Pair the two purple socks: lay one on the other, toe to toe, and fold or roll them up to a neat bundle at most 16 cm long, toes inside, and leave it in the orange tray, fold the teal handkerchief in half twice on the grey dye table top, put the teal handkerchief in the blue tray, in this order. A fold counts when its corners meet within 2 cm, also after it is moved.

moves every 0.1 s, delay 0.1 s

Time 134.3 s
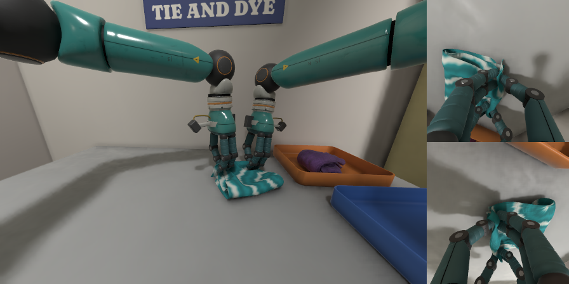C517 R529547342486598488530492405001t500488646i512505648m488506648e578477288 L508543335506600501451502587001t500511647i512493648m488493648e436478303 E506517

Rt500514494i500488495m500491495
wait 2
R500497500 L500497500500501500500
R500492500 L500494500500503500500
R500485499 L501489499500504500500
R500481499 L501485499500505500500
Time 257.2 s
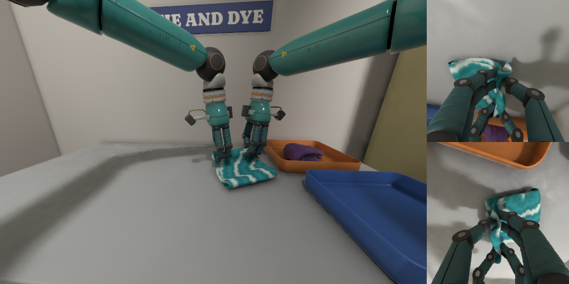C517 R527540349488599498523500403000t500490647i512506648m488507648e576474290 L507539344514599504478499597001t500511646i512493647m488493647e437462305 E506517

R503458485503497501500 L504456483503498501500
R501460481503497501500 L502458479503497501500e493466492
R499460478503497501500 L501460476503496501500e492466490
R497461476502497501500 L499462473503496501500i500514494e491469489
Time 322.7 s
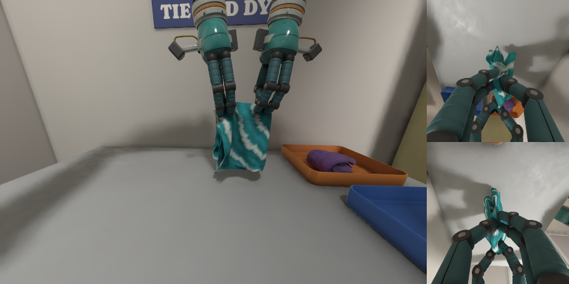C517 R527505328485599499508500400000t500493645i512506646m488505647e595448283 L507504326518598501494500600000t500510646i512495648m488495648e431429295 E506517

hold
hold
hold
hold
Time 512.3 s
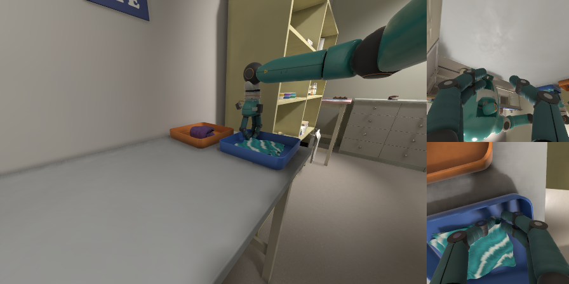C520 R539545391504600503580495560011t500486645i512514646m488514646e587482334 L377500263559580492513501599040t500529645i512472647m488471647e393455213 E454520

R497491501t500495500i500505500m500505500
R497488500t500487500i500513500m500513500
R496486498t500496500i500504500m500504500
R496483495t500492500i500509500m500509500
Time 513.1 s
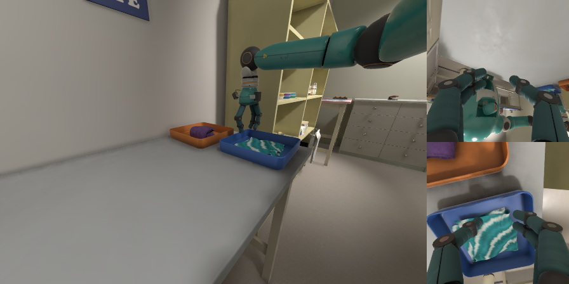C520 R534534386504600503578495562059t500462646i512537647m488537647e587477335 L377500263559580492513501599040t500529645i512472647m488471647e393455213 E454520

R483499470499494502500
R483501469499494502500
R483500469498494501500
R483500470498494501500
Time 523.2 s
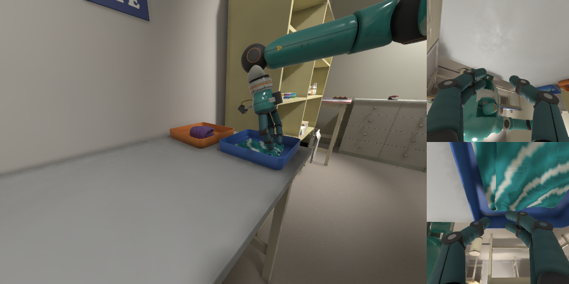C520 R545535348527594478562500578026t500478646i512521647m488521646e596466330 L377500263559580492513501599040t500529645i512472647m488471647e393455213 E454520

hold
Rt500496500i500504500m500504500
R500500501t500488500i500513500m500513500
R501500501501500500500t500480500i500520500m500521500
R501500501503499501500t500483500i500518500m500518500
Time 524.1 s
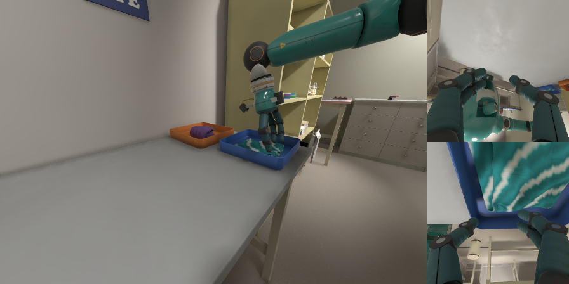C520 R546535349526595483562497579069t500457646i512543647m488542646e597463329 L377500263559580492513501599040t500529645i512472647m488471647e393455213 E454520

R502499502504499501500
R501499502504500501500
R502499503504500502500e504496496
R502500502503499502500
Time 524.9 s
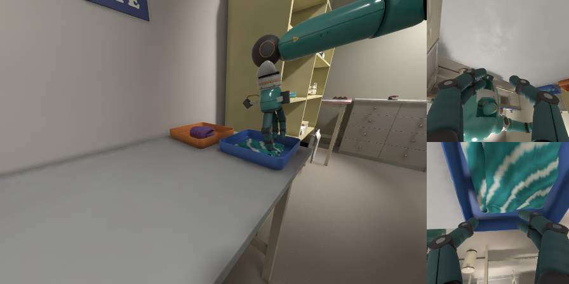C520 R547534351521598495561491579069t500457646i512543647m488543646e601459326 L377500263559580492513501599040t500529645i512472647m488471647e393455213 E454520

R502500502504499501500
R502499502504500501500
R502499502504500502500
R503499501503500502500
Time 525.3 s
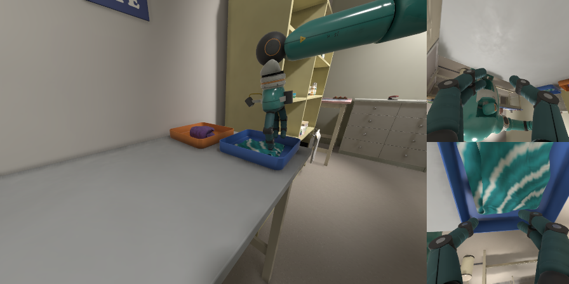C520 R548534352519598501560487579069t500457646i512543647m488543646e604463324 L377500263559580492513501599040t500529645i512472647m488471647e393455213 E454520

R503499502503500501500
R502499503504499501500
R502499502504499501500
R502500502504500501500
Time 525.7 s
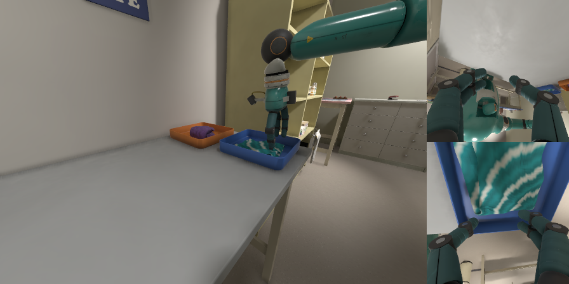C520 R549534353517598506560485579069t500457646i512543647m488543646e607467321 L377500263559580492513501599040t500529645i512472647m488471647e393455213 E454520

R502500502504500502500
R502499502504499502500
R503499502504499501500
R502500502503500501500
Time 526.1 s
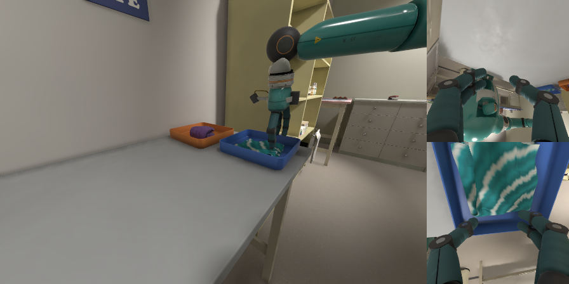C520 R550533354514598512560481578069t500457646i512543647m488543646e610470319 L377500263559580492513501599040t500529645i512472647m488471647e393455213 E454520

R502500502503500501500
R502501502
R503503502502500501500
R503505502
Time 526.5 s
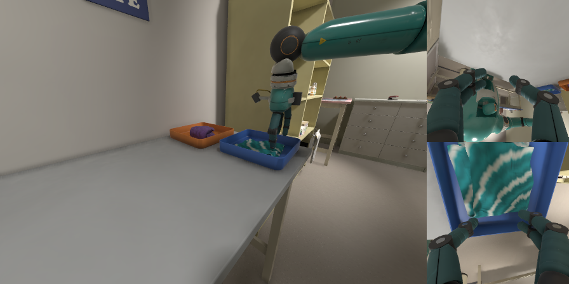C520 R551534355513598516560479577069t500457646i512543647m488543646e612471317 L377500263559580492513501599040t500529645i512472647m488471647e393455213 E454520

R503506502500500500500
R503506503
R502505502
R501504501
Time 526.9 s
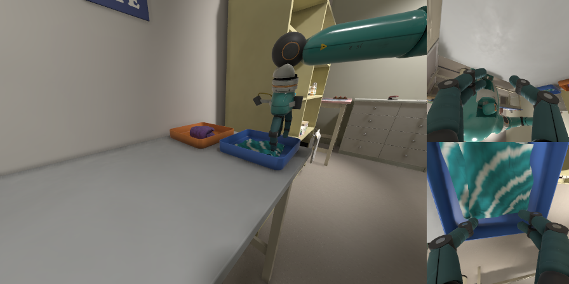C520 R552536356513598517560479577069t500457646i512543647m488543646e613473316 L377500263559580492513501599040t500529645i512472647m488471647e393455213 E454520

R501502501
hold
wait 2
R500501500
hold
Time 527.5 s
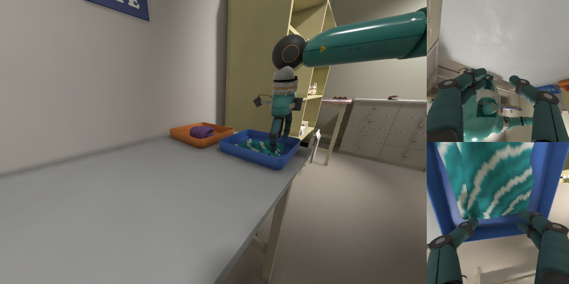C520 R553537356513598517560479577069t500457646i512543647m488543646e613473316 L377500263559580492513501599040t500529645i512472647m488471647e393455213 E454520

R501502499
R501503498
R501504498
R501504497
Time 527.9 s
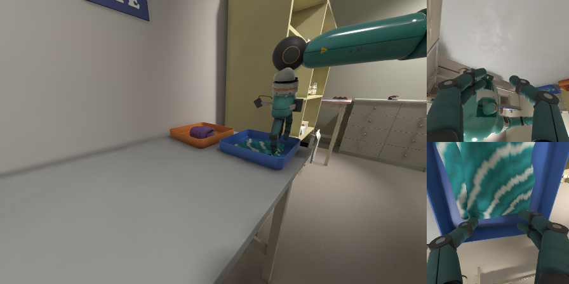C520 R553538356513598517560479577069t500457646i512543647m488543646e613473316 L377500263559580492513501599040t500529645i512472647m488471647e393455213 E454520

R502504496
R502503496
R501503496
R501503496
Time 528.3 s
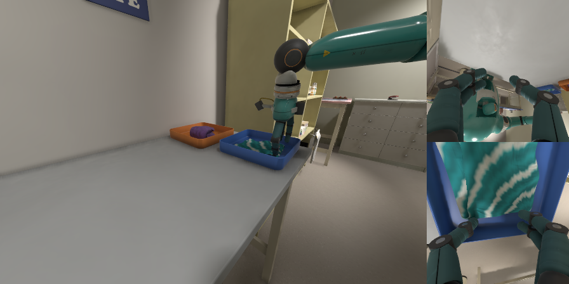C520 R554539354513598517560479577069t500457646i512543647m488543646e614474315 L377500263559580492513501599040t500529645i512472647m488471647e393455213 E454520

R502503496
R502503497
R501504497
R501504497
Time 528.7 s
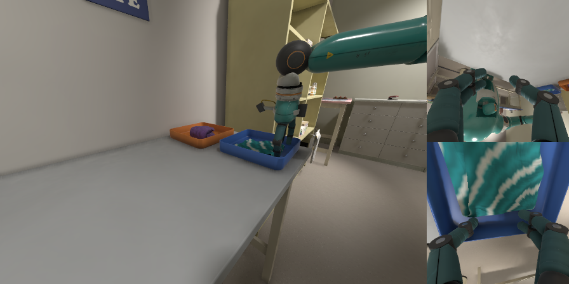C520 R554541353513598517560479577069t500457646i512543647m488543646e615475314 L377500263559580492513501599040t500529645i512472647m488471647e393455213 E454520

R501504497
R501504498
R500504499
R500503500
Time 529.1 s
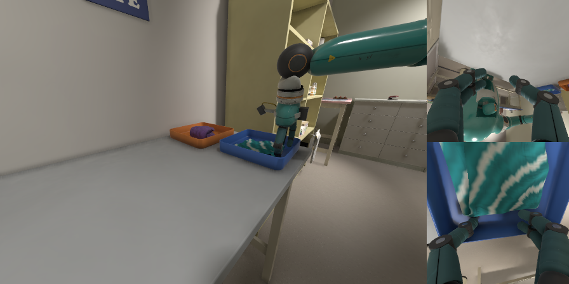C520 R555542352513598517560479577069t500457646i512543647m488543646e615476313 L377500263559580492513501599040t500529645i512472647m488471647e393455213 E454520

R500503500
R500503500
R500503500
Rt500499500
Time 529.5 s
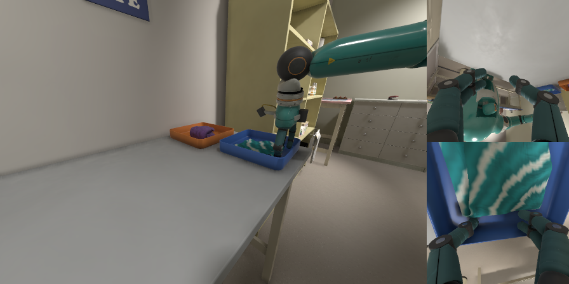C520 R555544351513598516560479577069t500457646i512543647m488543646e615476313 L377500263559580492513501599040t500529645i512472647m488471647e393455213 E454520

R501504500t500498500
hold
R500500500500500500500
Rt500497500
hold
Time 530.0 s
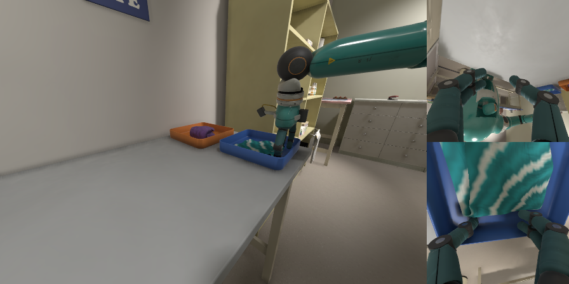C520 R555544351512598516560480577069t500456646i512543647m488543646e615476313 L377500263559580492513501599040t500529645i512472647m488471647e393455213 E454520

hold
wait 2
R501498501
R501495501
R500489501t500501500
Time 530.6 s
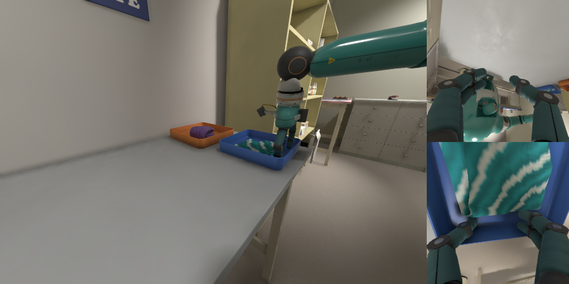C520 R555543351512598516560480577071t500455645i512543647m488543646e615476313 L377500263559580492513501599040t500529645i512472647m488471647e393455213 E454520

R499484501m500499500
R497481503t500504500i500497500m500497500
R495481505500501500500t500502500i500498500m500499500
R493484506500505500500t500504500i500497500m500497500
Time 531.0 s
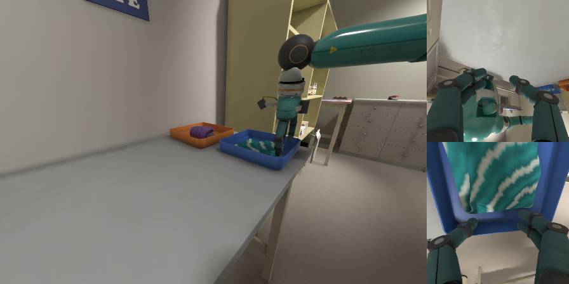C520 R554537352512598516560480577069t500456645i512543647m488542646e615475313 L377500263559580492513501599040t500529645i512472647m488471647e393455213 E454520

R492487506499509500500t500501500i500499500m500501500
R490493504498514501500i500501500m500501500
R489498503497519503500t500499500i500501500m500501500
R489501503497522503500
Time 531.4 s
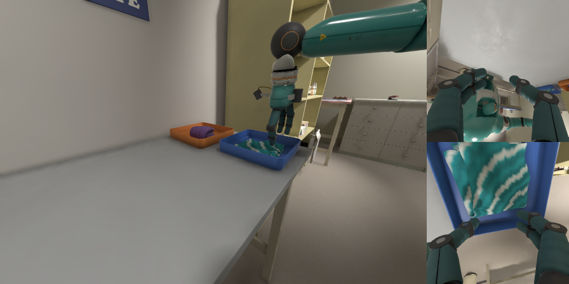C520 R551531354514598513570481569065t500459645i512541647m488541646e611471318 L377500263559580492513501599040t500529645i512472647m488471647e393455213 E454520

R490502503497522503500
R490502503497522503500
R489502503497523502500
R489501503497523502500
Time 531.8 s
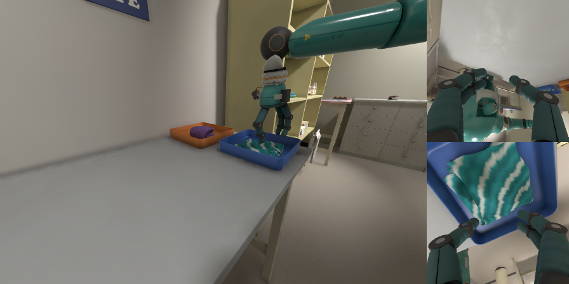C520 R546532355513599504589487543066t500458645i512541647m488541646e606467322 L377500263559580492513501599040t500529645i512472647m488471647e393455213 E454520

R490501502497522503500
R490502502497522503500
R490502503497522503500
R489501503497522503500
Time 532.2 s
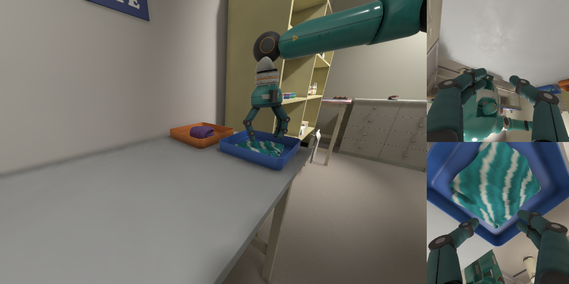C520 R541533356509599496599491510066t500458645i512541647m488541646e602464326 L377500263559581492513501599040t500529645i512472647m488471647e393455213 E454520

R490501502497522503500
R490501502497522503500
R490502502497522503500
R490503502497519502500
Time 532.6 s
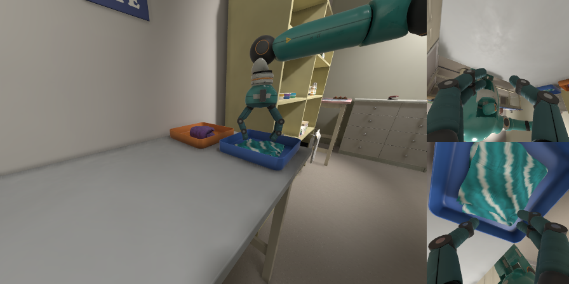C520 R537533357503599489597495477066t500458645i512541647m488541646e600464327 L377500263559580492513501599040t500529645i512472647m488471647e393455213 E454520

R491505501498515502500
R492506500499509501500
R493507498499504500500
R494508498
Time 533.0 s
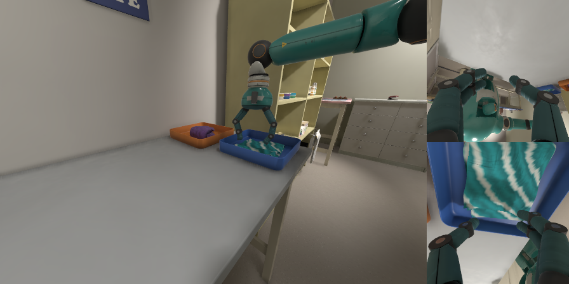C520 R533535357497599486590496456066t500458645i512541647m488541646e598467329 L377500263559580492513501599040t500529645i512472647m488471647e393455213 E454520

R495509498
R496506498
R497503499
R499502500
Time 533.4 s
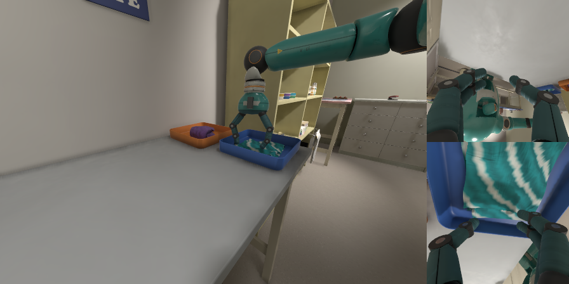C520 R530538357497599486589496455066t500458645i512541647m488541646e597471330 L377500263559580492513501599040t500529645i512472647m488471647e393455213 E454520

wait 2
R500500500
hold
R500501500
R500502499
R500503499
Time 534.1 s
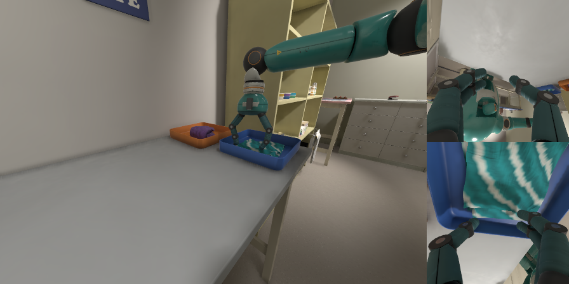C520 R530539356497599486589496455066t500458645i512541647m488541646e597472330 L377500263559580492513501599040t500529645i512472647m488471647e393455213 E454520

R500504499501501501500
R499505498
R499505498
R499505498
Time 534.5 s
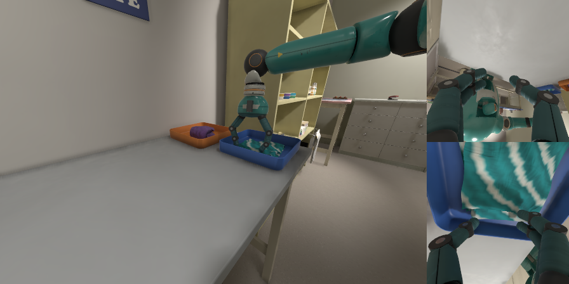C520 R530541356496599487589497454066t500458645i512541647m488541646e597472329 L377500263559580492513501599040t500529645i512472647m488471647e393455213 E454520

R499505499
R500504499
R500503499
R500503499
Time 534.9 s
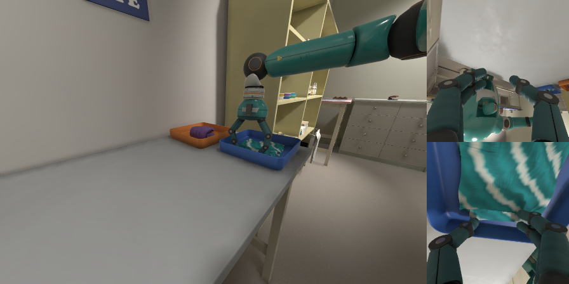C520 R529543355496599486589497454066t500458645i512541647m488541646e597473329 L377500263559580492513501599040t500529645i512472647m488471647e393455213 E454520

R500503500
R500503500
R500503500
R500503500
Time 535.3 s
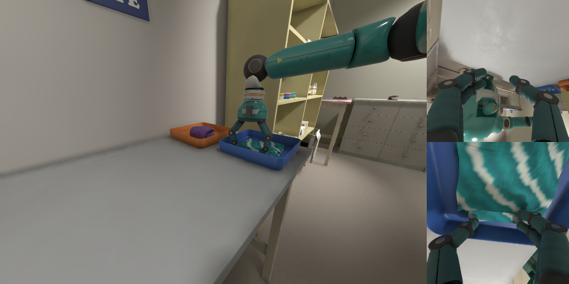C520 R529544355496599487589497454066t500458645i512541647m488541646e597474329 L377500263559580492513501599040t500529645i512472647m488471647e393455213 E454520

R500503500
R500503500
R500503500
R500504500
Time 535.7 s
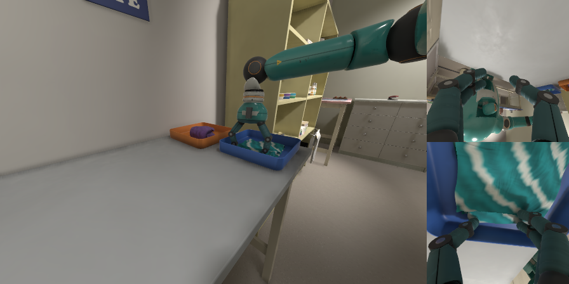C520 R529545355496599487589497454066t500458645i512541646m488541646e597475329 L377500263559580492513501599040t500529645i512472647m488471647e393455213 E454520

R500500500
hold
Ri500499501
hold
